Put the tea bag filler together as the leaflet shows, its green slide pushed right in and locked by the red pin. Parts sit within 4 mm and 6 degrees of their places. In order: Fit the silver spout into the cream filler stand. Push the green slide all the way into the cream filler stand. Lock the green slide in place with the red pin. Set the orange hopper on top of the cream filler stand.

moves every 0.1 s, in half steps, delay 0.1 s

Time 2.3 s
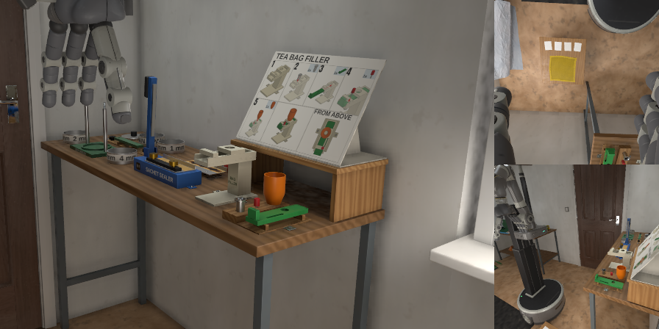C514 R445528447500600500436500577152t500408676i530590678m500590678r470590678e350430454

hold
Ri500503499r500503499
Ri500513494r500513494
Ri500520490r500520490
Ri500528482r500528482
Ri500522485r500522485
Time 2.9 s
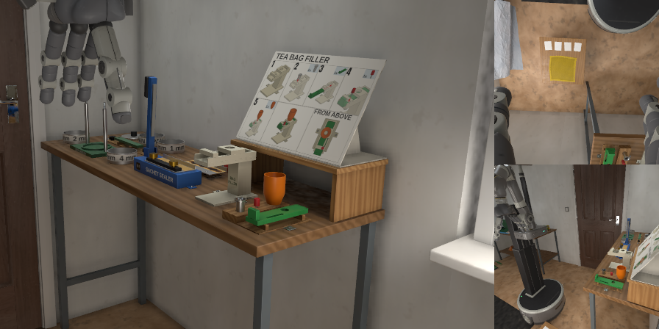C514 R445528447500600500436500577152t500408676i530605672m500590678r470605672e350430454

Ri500515489r500515489
Ri500508494r500508494
hold
hold
B500500506
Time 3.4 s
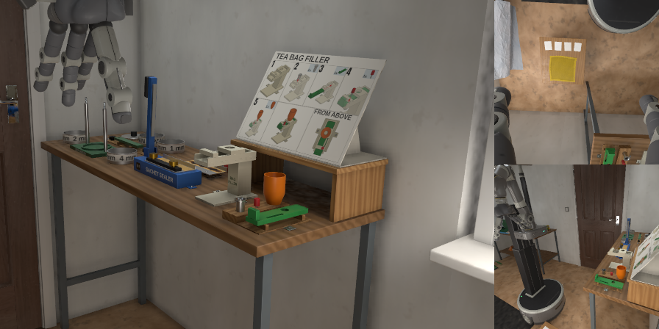C514 R445528447500600500436500577152t500407676i530624657m500590678r470624657e350430454

B500500521
B500500538
R500500504 B500500546
B500500542
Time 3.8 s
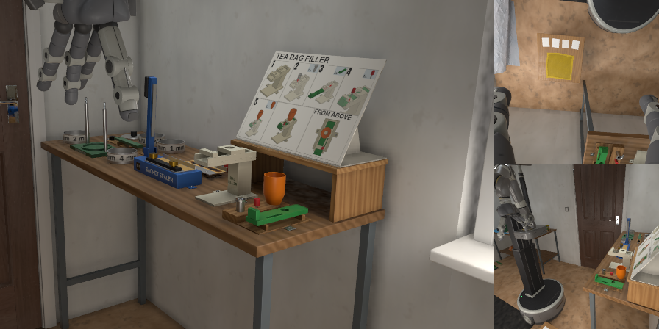C514 R445528454500600500432500573152t500407676i530624658m500590678r470624658e351430456

B500500528
B502500512
R500500496 B509500507
B521500512
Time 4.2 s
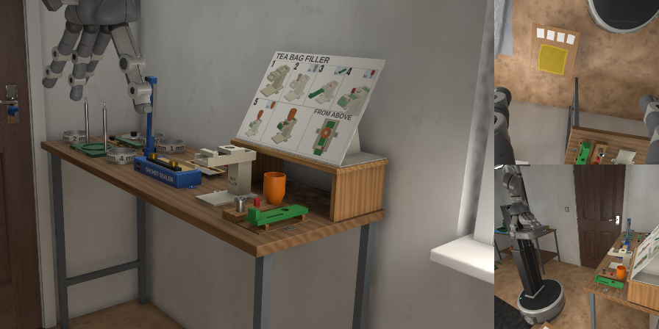C514 R445528467500600500425500567152t500407676i530624658m500590678r470624658e351430459

B534501521
B545501529
R501500506 B553501533
B558502537
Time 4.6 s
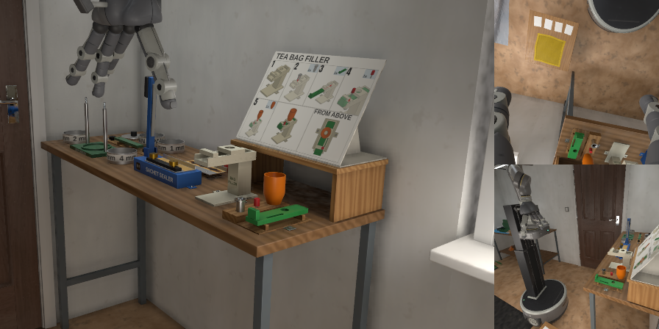C514 R453528484500600500421500562152t500407676i530624658m500590678r470624658e360430471

B561502541
B561502539
B559502538
B555502536
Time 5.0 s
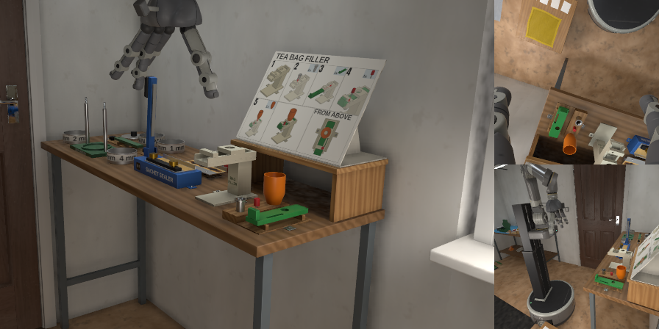C514 R466528521500600500415500552152t500407676i530624658m500590678r470623658e375430497

B547502530
B538501524
B527501516
R499498494 B514500508
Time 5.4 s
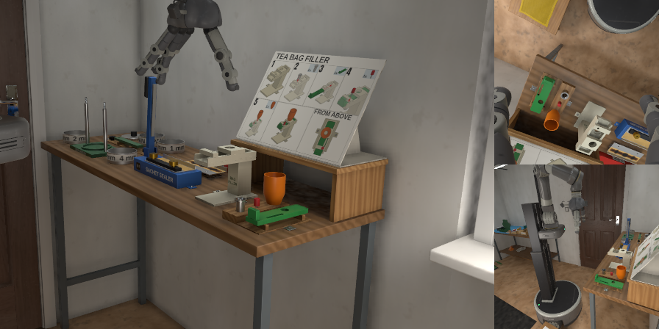C514 R473528552500600499410500544152t500407676i530624658m500590678r470623658e384430519

hold
R499498494
hold
hold
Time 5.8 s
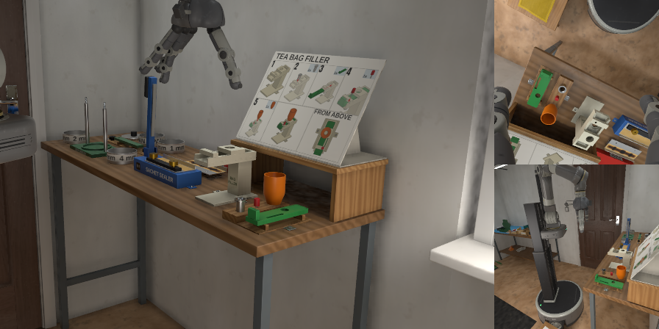C514 R474527556500600500409500543152t500407676i530624658m500590678r470623658e386430522

hold
hold
hold
hold
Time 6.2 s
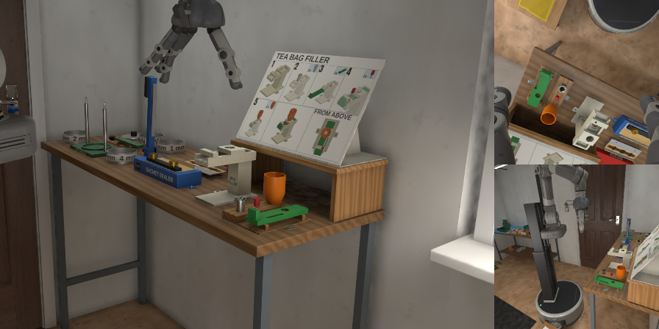C514 R474528556500600500409500542152t500407676i530624658m500590678r470623658e386430522

R505510504t500504500m500496500
R509522509t500512500m500488500
R515534515500498500500
R519546522t500510499m500490499
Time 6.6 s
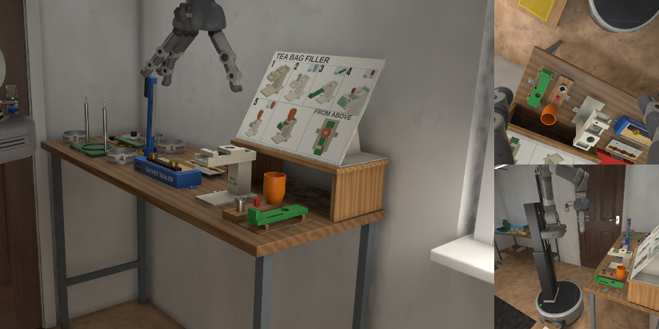C514 R475530557500600500409500543150t500412677i530624658m500585679r470623658e388431522

R523556526500496500500t500508499m500490499
R527562528t500507500m500489500
R530566529500498500500t500507500m500488500
R528566530500498500500t500507500m500487500
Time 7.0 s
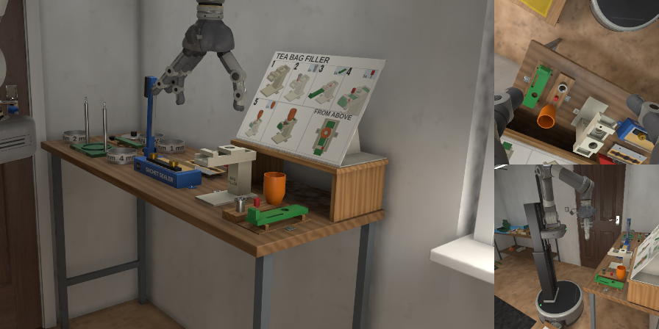C514 R480542563499600500409500540124t500423676i530623658m500571678r470623658e400435521

R528566530501496497500t500507500m500488500
R527566528501496497500t500508500m500488500
R527566528t500508499m500488500
R528566530502496499500t500509500m500488500
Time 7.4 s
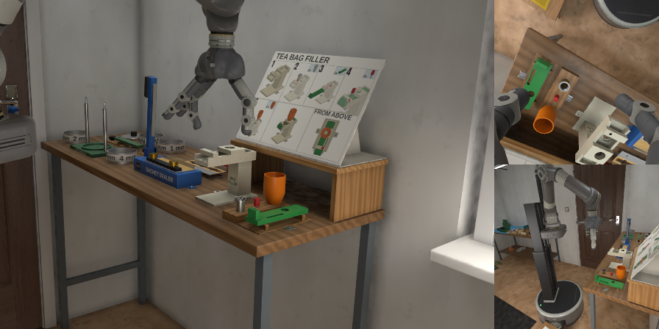C514 R486557569499600500408500539102t500431676i530623658m500557678r470623658e413442522

R528566530t500509500m500488500
R529564528499496498500t500510500m500488500
R527564528499496498500t500510500m500488500e549546514
R526566527501496497500t500510500m500488500
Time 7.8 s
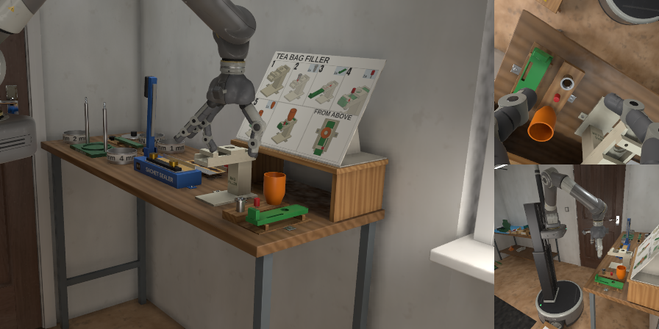C514 R493572576499600500407499536079t500440676i530623658m500543678r470623658e426452526

R521566522t500509500m500495500
R518564520t500511500m500495500
R512560514t500512500
R507552508t500512500
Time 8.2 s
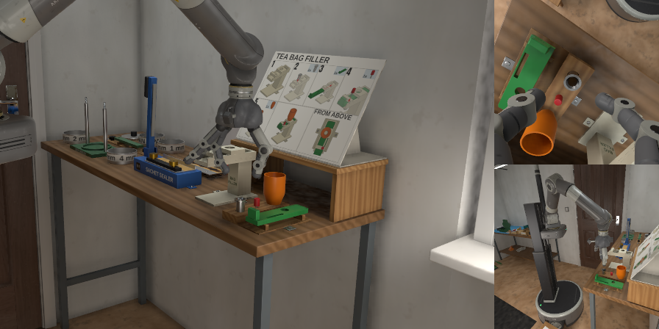C514 R498587581499600500406500535059t500451676i530623658m500533678r470623658e435462529

R502536504t500512500
R500524500t500502499i500501499m500496499r500501499
R500512500t500503500m500500501
Rt500502499m500498499
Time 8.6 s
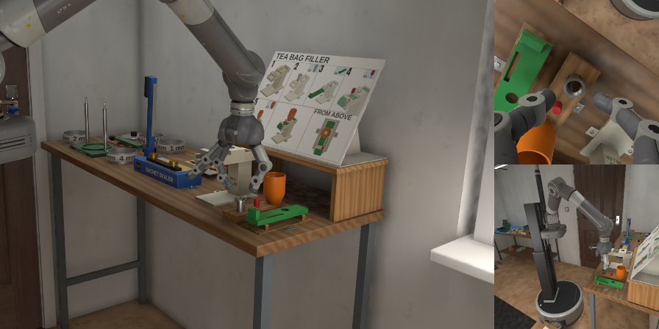C514 R499595582500600500406500535044t500463676i530623658m500530678r470623658e439467531

Rt500507499i500499500m500494498r500499500
Rt500501500i500502498m500500499r500502498
R500502500t500503499i500501499m500496499r500501499
R502514499t500501501i500505496m500505502r500505496
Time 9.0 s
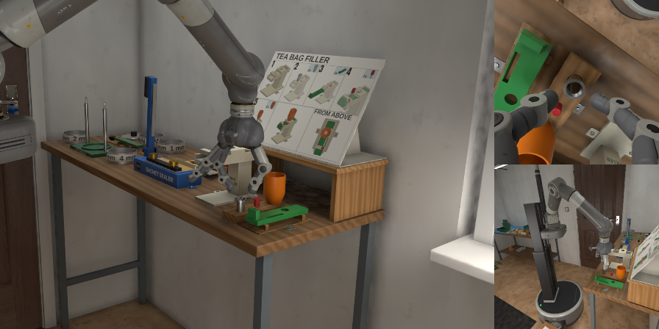C514 R499596583500600500406500535037t500466675i530620661m500526677r470620661e439467531

R502528499
R500534500i500504496m500504501r500504496
R502530499
R502518499i500501499r500501499
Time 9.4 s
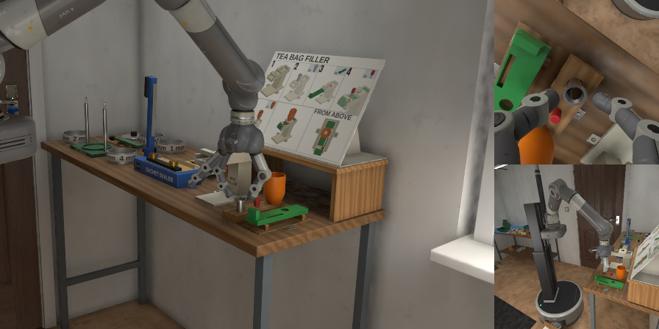C514 R499601583500600500406500535040t500467676i530624658m500530678r470624658e441470532

hold
hold
hold
Rt500506500m500495500
hold
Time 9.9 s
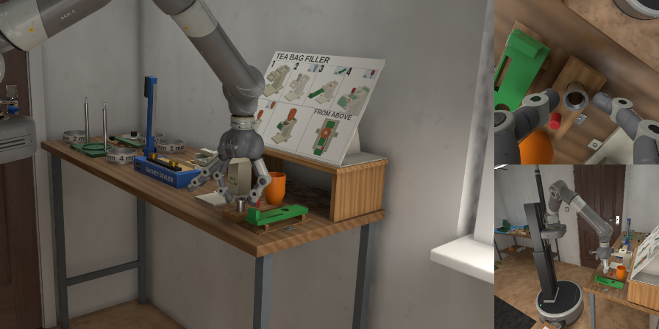C514 R499603582500600500406500535040t500467676i530625657m500531678r470625657e442472532

Rt500506500
Rt500506500m500495500
Rt500506500m500495500
Rt500502499m500498499
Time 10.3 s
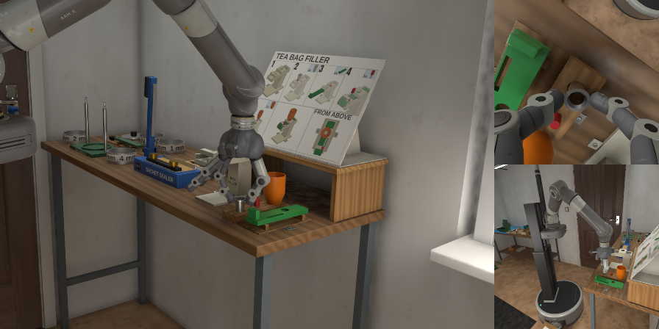C514 R499603582500600500406500535029t500473676i530625657m500526678r470625657e442472532

Rt500505498i500496503m500492497r500496503
Rt500508497i500493506m500486495r500493506
R500490500t500510496i500493506m500485495r500493506
R500472500i500492506r500492506
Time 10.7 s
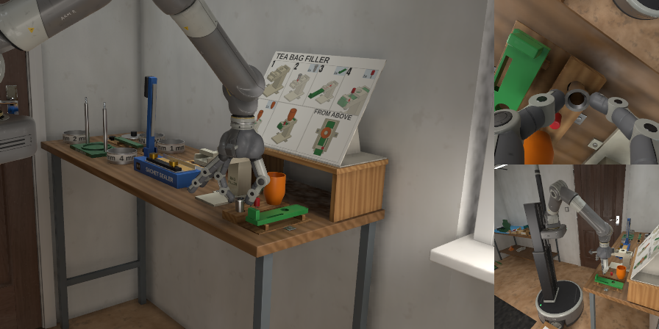C514 R499603582500600500406500535027t500474676i530621660m500525678r470621660e442472532

R498454501t500510497i500492506m500485496r500492506
R497442499i500492506r500492506
R500428500500504500500i500492505m500485495r500492505
R500414500501510502500i500492505r500492505
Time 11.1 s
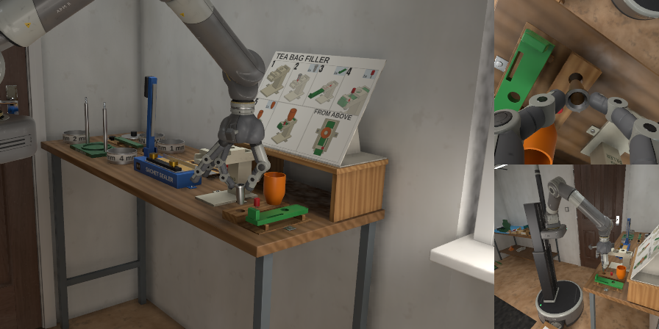C514 R499592582501600500406500535027t500475676i530612667m500525678r470612667e438466531

R497402504499514503500i500492505r500492505
R496398509498516501500i500492505r500492505
R489410529500520500500i500492505r500492505e467464507
R475434555500526500500
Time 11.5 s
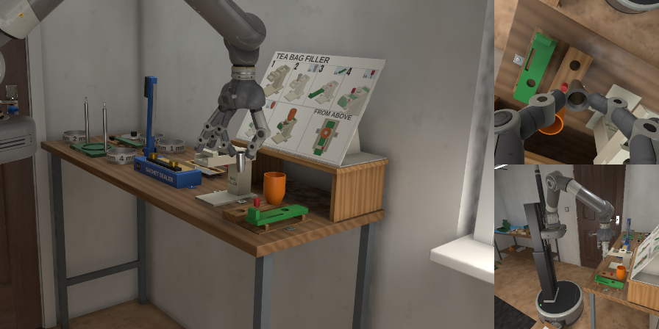C514 R499571584501600500411500545026t500475676i530602673m500525678r470602673e430456531

R464464577498528501500
R458490589498528501500i500499500r500499500
R456504595500526500500
R455508596500526500500
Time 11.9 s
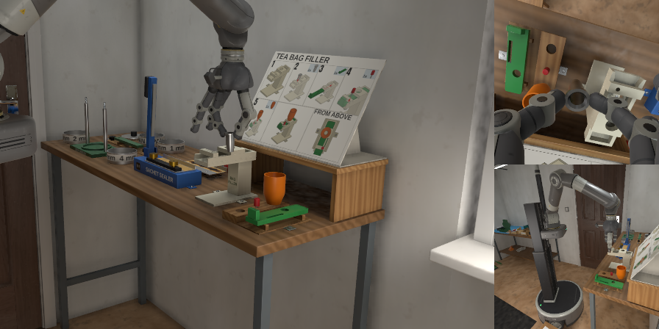C514 R490564601500600500423500563026t500475676i530598676m500525678r470597676e426453538

R459514587500524500500i500499500r500499500
R464522572500520500500i500498501r500498501
R477526549502514499500
R488530525
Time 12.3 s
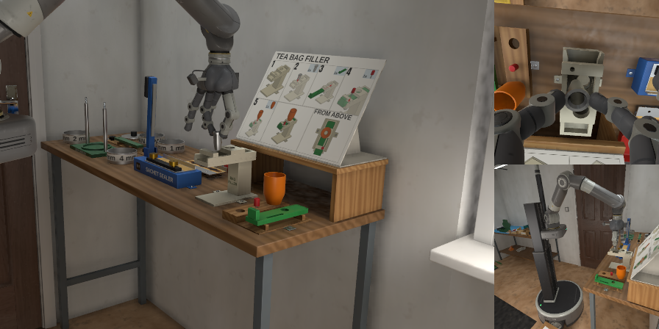C514 R482568619500600499435501576026t500475676i530597676m500525678r470596676e425455550

R495526507
hold
hold
R500498500
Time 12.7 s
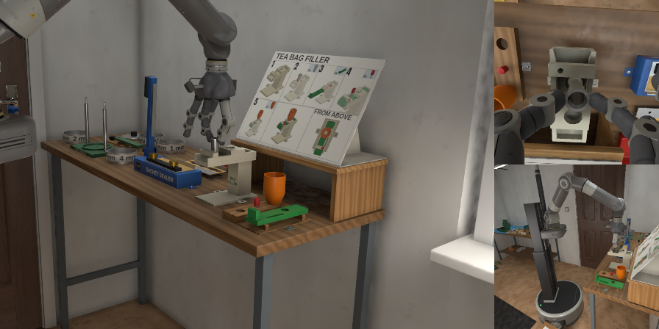C514 R481573621500600500436500577026t500475676i530596676m500525678r470596676e426457553

hold
R503500501501500502500
R504502498502500504500
R505506497505500504500
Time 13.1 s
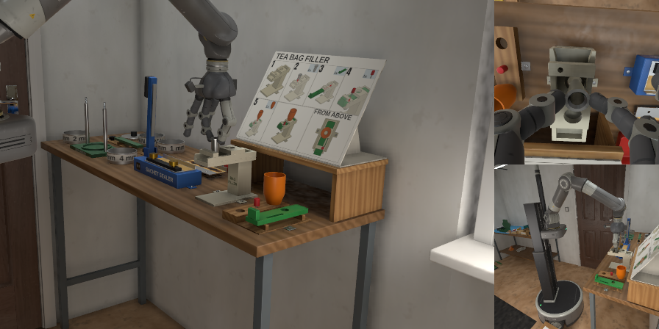C514 R481572621500600500436499576026t500475676i530596676m500525678r470596676e427458552

R505508497505500504500
R504508498504500503500
R502512499
R500516500
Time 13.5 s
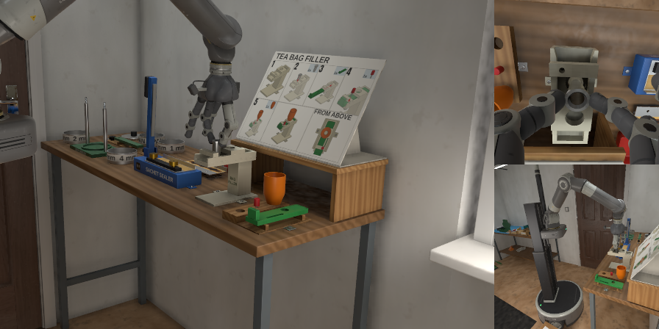C514 R482574621497600503436496576026t500475676i530596676m500525678r470596676e429459551

R498520501
R498518501
R499512498
R499508498
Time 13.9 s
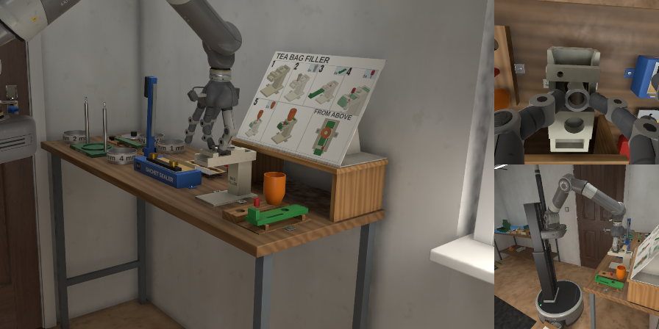C514 R482578621497600503436496576026t500475676i530596676m500525678r470596676e430461551

R500506500
R500504500
hold
hold
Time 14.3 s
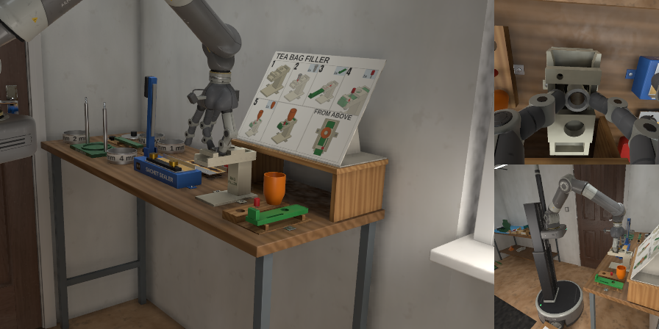C514 R482580621497600503436496576026t500475676i530596676m500525678r470596676e430461552

R502500499
hold
hold
Rt500507498i500499500m500489496r500499500
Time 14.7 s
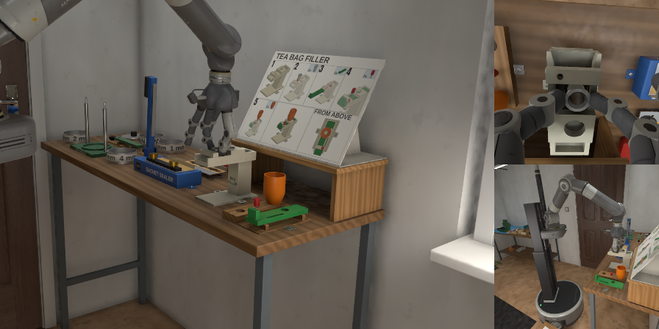C514 R482580621497600503436496576026t500475676i530596676m500525678r470596676e430461552

R500498500t500502499m500496499
Rt500499500i500501500m500501500r500501500
R500498500t500498500i500501500m500502500r500501500
Rt500496500m500503500
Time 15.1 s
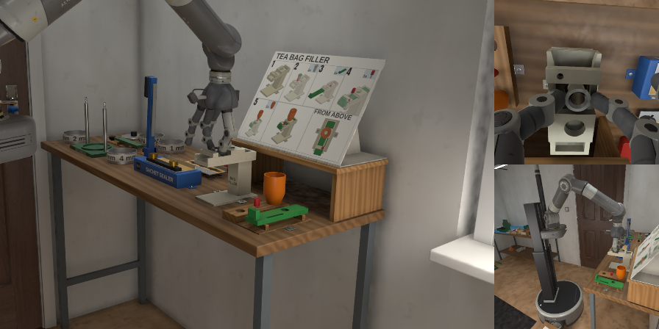C514 R482579621497600503436496576029t500475676i530596676m500527678r470596676e430461552

Rt500495500m500503500
Rt500492500i500514492m500504500r500514492
Rt500492500i500521487m500502500r500521487
Rt500493500i500520487r500520487
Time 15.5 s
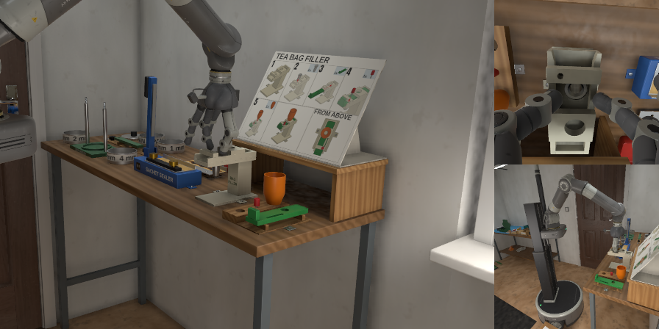C514 R482579621497600503436496576038t500470676i530602673m500531678r470602673e430461552

Ri500515489r500515489
R500496500i500510492r500510492
R500480500t500501500i500507494r500507494
R503464494t500503500
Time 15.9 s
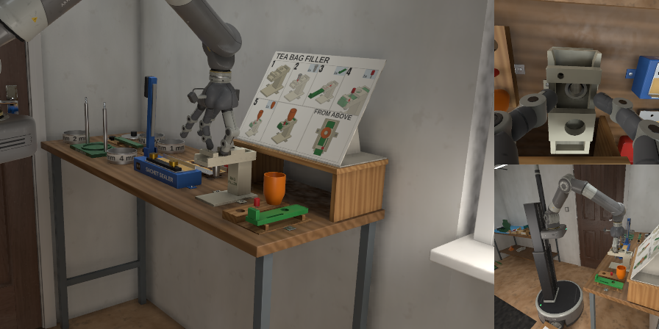C514 R482579621497600503436496576043t500464676i530621660m500531678r470621660e430461551

R510460472i500503498r500503498
R522470449e497486465
R531494428498500501500e505492459
R538514415497500499500e509498458
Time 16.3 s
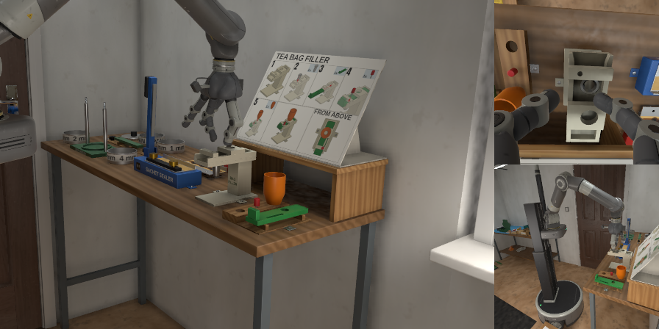C514 R485571613497600503436496576041t500467676i530625657m500531678r470625657e428457547

R540522412
R538522411
R538520411499502498500
R539522413496502497500
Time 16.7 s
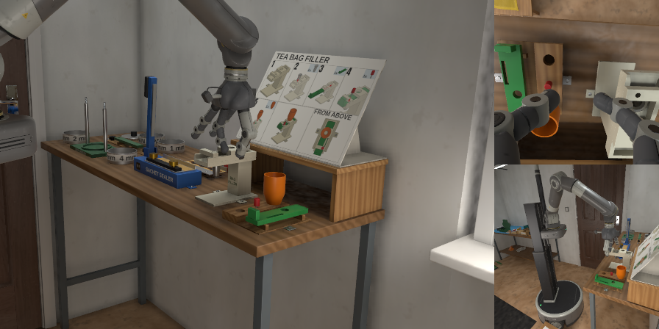C514 R494576593498600502436497576040t500467676i530625657m500531678r470625657e430457537

R538526415
R537532418
R535538422499500498500
R530546431
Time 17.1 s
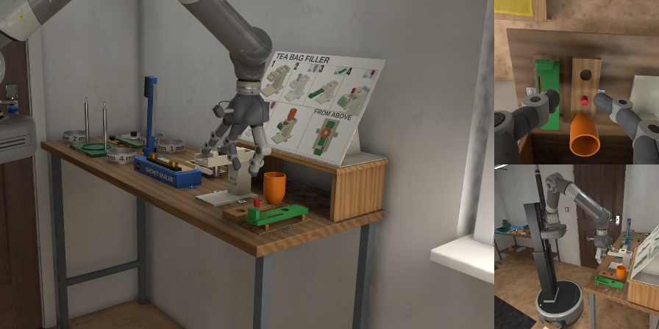C514 R503582574499600501436499577040t500467676i530625657m500531678r470625657e433459529

R523556446
R516558462499500498500
R507548480
R503532494
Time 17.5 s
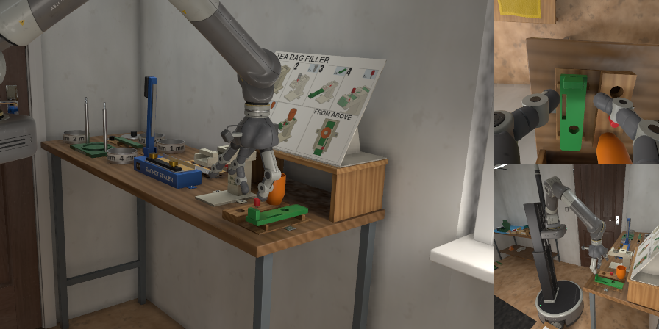C514 R507595563499600500436499577040t500467676i530625657m500531678r470625657e438466525

R500514500
hold
R500498500
hold
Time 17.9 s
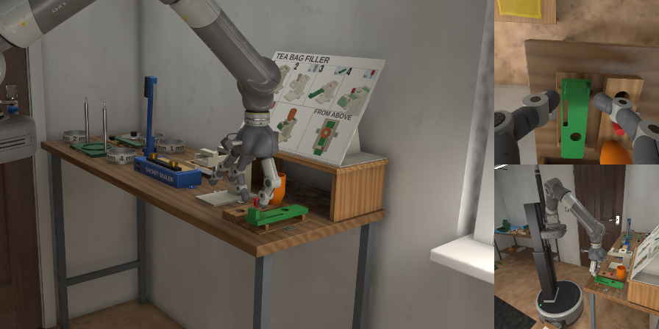C514 R507597563500600500436500577040t500467676i530625657m500531678r470625657e440468525

R500504500
R500520500
R500532500
R501534502
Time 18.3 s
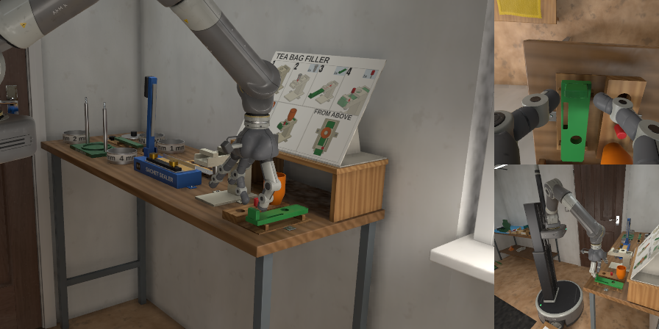C514 R507600563500600500436500577040t500467676i530625657m500531678r470625657e440469525

R500528500
R499516498
hold
hold
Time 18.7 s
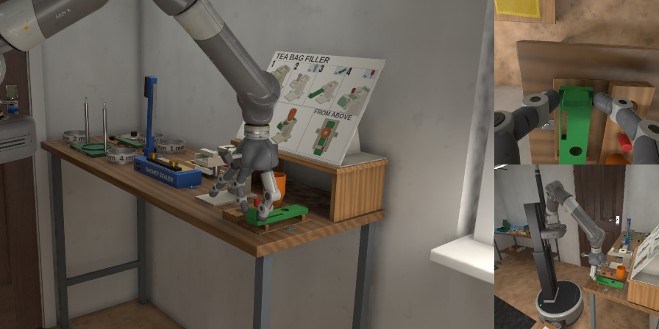C514 R508605563500600500436500577040t500467676i530625657m500531678r470625657e443472525

hold
Rt500504500m500495500
hold
Rt500504500m500495500
Rt500504501m500495500
Rt500504501m500495500
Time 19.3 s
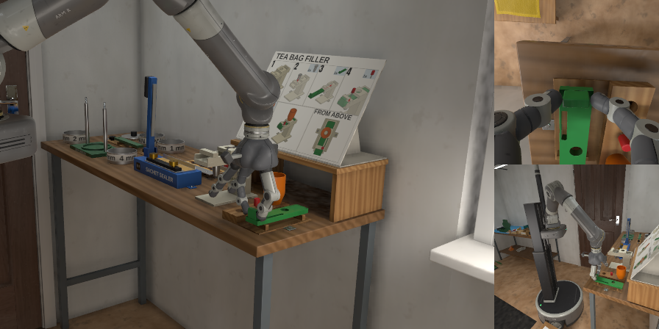C514 R508605563500600500436500577033t500471675i530625657m500527678r470625657e443472525

Rt500504500m500495500
Rt500507498i500498501m500488496r500498501
Rt500517493i500495504m500472488r500495504
Rt500527488i500493506m500459478r500493506
Rt500528487i500492506m500458477r500492506
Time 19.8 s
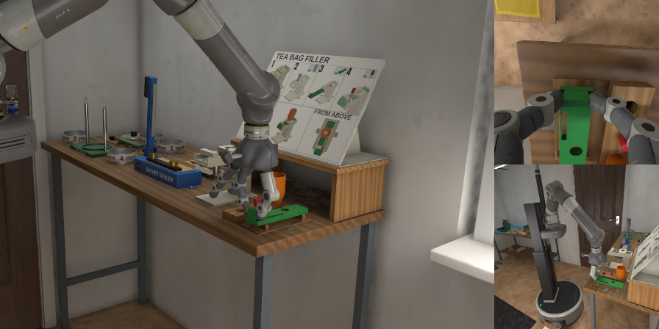C514 R508605563500600500436500577026t500474676i530622659m500523678r470622659e443472525

R500494500t500528487i500492506m500457477r500492506
R498476501t500528488i500492506r500492506
R486460499i500492505r500492505
R458452494i500492505r500492505
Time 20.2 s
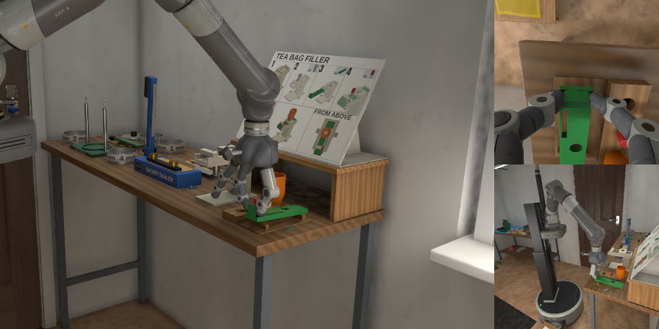C514 R507602563500600500436500577025t500475675i530613666m500523678r470613666e442471525

R428452489501500497500i500492505r500492505e449436478
R411452487i500492505r500492505e438428475
R404456484504500498500i500492505r500492505e431428483
R405458488i500492504r500492504e427432488
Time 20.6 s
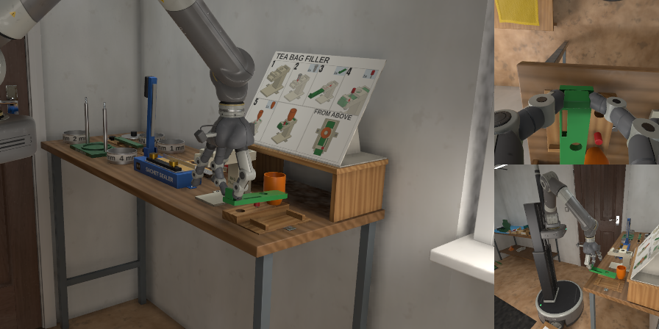C514 R491592560502600501436501577025t500475675i530603672m500523678r470603672e431457521

R400460493502500499500
R401462502502500499500
R400466514504500498500i500497501r500497501
R404470528
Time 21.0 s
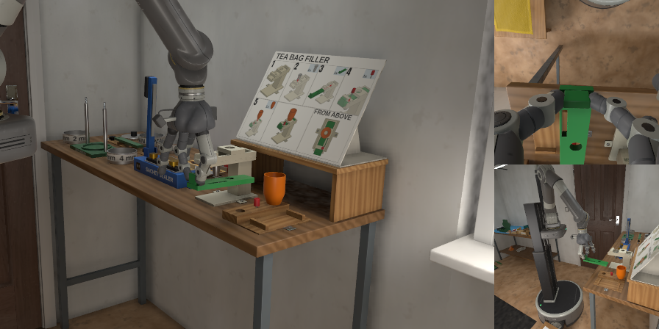C514 R469583560504600503436501577025t500475675i530596676m500523678r470596676e413442520

R406474540
R411480554
R419486560
R427490563
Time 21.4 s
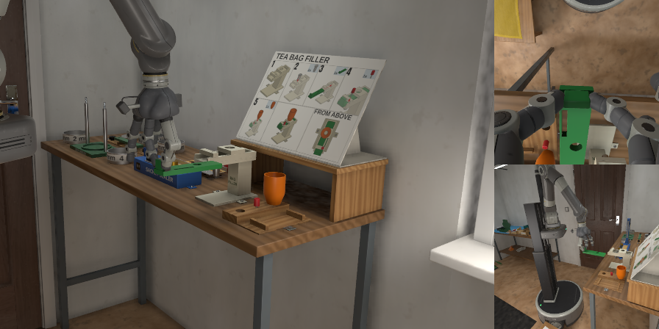C514 R448578569505600503436501577025t500475675i530594676m500523678r470594676e398434525

R439492559
R456494545501500502500
R472498527
R488498511
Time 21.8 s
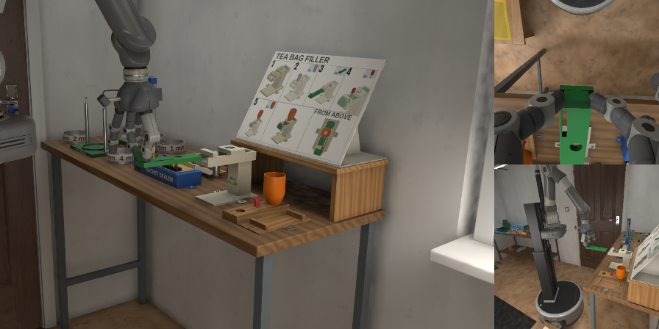C514 R436577580505600503436501577025t500475675i530594676m500523678r470594676e391432531

hold
hold
hold
R511504508502500504500
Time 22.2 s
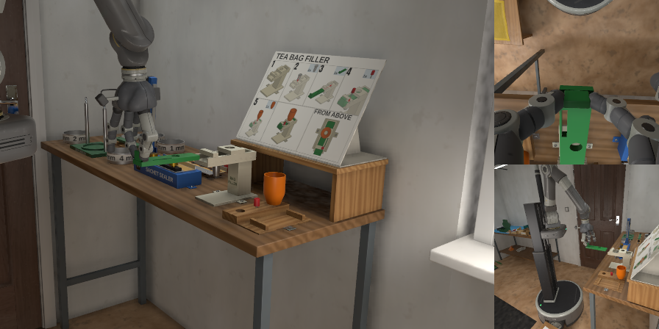C514 R435576581504600503436500577025t500475675i530594676m500523678r470594676e391431531

R519508514503500505500
R522508515
R520506516
R515506515
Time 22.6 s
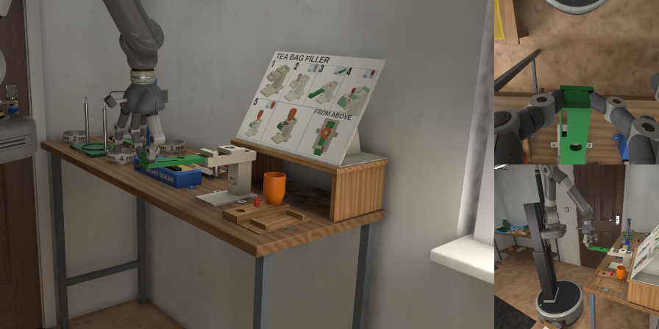C514 R439578584501600504436497577025t500475675i530594676m500523678r470594676e397434531

R517506514
R522504515501500497500
R528502521503498496500
R535502531503498496500e531516503
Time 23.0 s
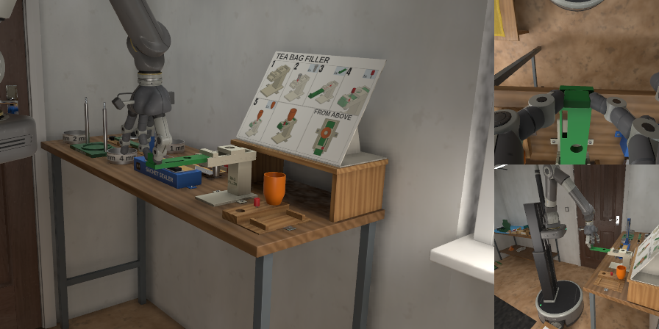C514 R443579587502600504436498577025t500475675i530594676m500523678r470594676e401436533

R551502543503500496500
R560502547503500496500
R559500550
R559498550
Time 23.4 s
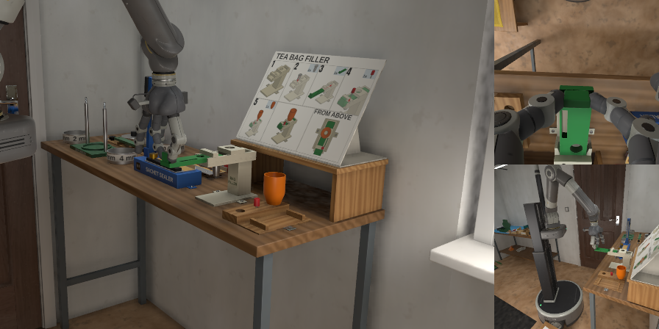C514 R452580595503600505436498577025t500475675i530594676m500523678r470594676e409440535

R562500550
R562500550
R559500550
R550500541
